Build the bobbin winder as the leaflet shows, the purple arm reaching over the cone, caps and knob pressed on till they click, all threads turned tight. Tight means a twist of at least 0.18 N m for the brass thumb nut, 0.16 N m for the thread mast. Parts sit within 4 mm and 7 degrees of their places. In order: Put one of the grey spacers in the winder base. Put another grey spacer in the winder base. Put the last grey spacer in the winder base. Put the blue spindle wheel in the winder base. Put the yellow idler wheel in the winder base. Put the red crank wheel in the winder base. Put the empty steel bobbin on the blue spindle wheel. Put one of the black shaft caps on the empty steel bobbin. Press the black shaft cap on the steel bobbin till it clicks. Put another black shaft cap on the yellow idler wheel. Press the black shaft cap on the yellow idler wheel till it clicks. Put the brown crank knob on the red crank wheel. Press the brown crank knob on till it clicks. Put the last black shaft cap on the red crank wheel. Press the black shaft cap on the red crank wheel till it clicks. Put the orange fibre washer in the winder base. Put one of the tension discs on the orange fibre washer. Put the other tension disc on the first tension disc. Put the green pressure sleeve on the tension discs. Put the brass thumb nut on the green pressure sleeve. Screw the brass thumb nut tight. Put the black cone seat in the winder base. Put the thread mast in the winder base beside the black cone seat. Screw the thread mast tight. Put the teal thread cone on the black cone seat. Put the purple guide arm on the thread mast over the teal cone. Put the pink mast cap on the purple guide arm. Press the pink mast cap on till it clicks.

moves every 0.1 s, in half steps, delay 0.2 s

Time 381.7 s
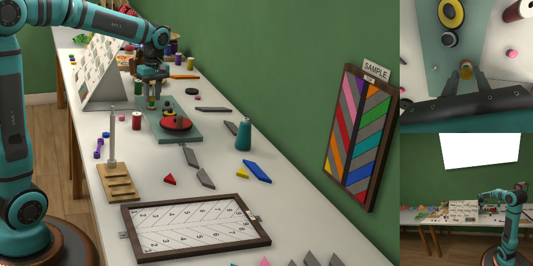C524 R467663670500600500429500430036

R499498498500364500500
R498498498500402500500
R498498500500446500464
hold
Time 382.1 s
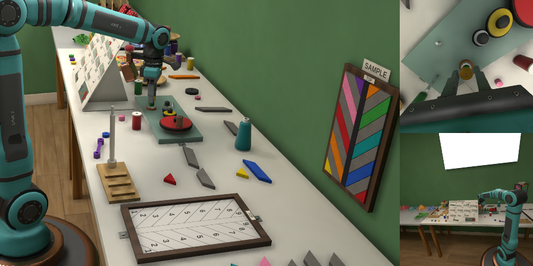C524 R467663670500600500501500400036

hold
hold
R500496500500508500500
R500496500500546500500
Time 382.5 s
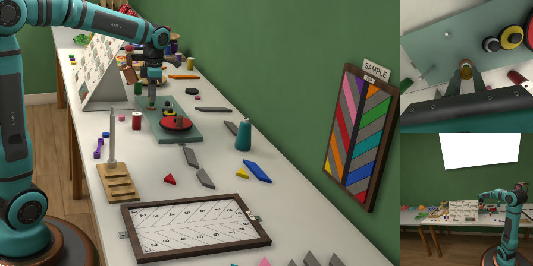C524 R467663670500600500525500403025

R500498500500590500500
R500498500500626500500
R500498498500642500500
R500498498500648500500
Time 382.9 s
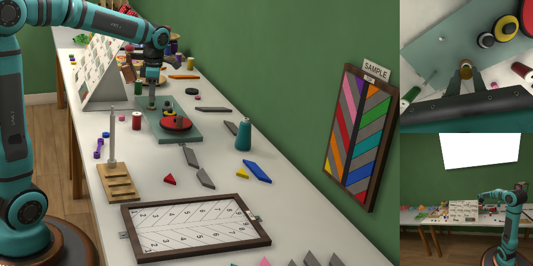C524 R467663670500600500497500400025

R499498498500648500500
R499498498500648500500
R499498499500646500500
R498498499499646502500
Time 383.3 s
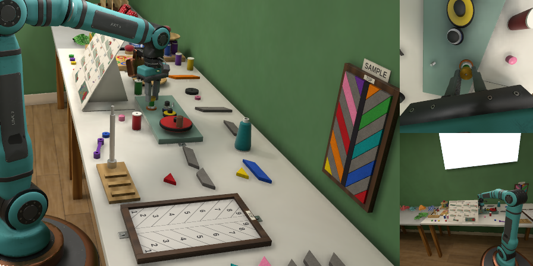C524 R467663670500600500425500434025

R499498497499646502500
R498498498500646502500
R498498498500648500500
R498498498500648500500
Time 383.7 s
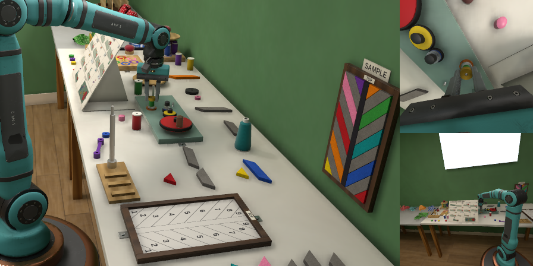C524 R467663670500600500400500509025

R497498499500648500500
R498498497501646502500
R497498497501646501500
R497498498500646500500
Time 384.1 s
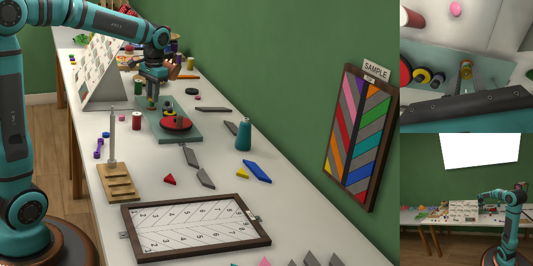C524 R467663670500600500439500580025

R496498499500646500500
R496498499500648500500
R498498498500648500500
R498498499500648500500
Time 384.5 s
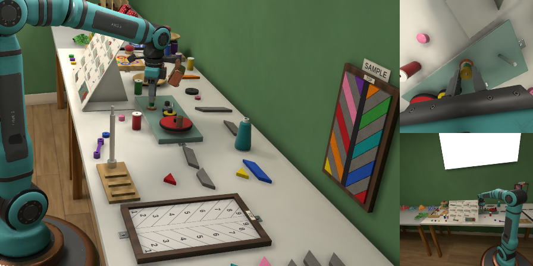C524 R467663670500600500517500599025

R497498499500646500500
R497498500500640500500
R497498500500604500500
R497498501500562500500
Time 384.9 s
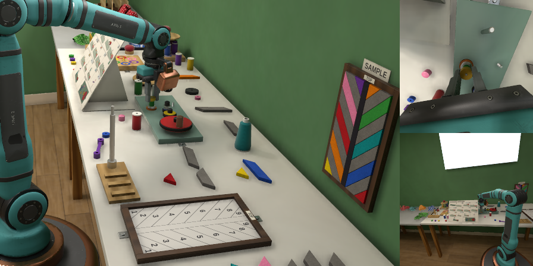C524 R467663670500600500584500555025

hold
hold
hold
hold
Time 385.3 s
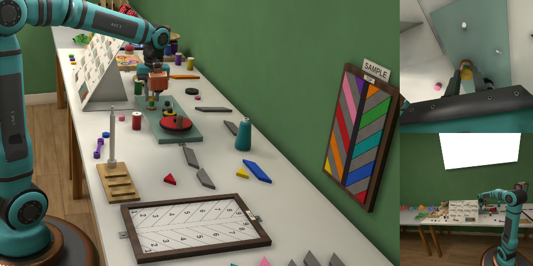C524 R467663670500600500597500522027

R498498498500502500510
hold
hold
hold
R498492498
